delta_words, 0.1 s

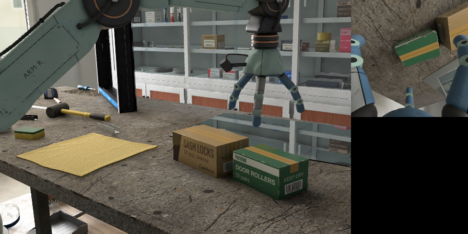R 194 215 913, -1 100 3, 33 -3 94, 142, tips 0 -94 139, 81 46 140, -81 46 140. Camera 414, -1 23 97, 100 3 0

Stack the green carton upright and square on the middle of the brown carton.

R right 15 down 21 away 21 cw 13t500500500i500500500m500500500
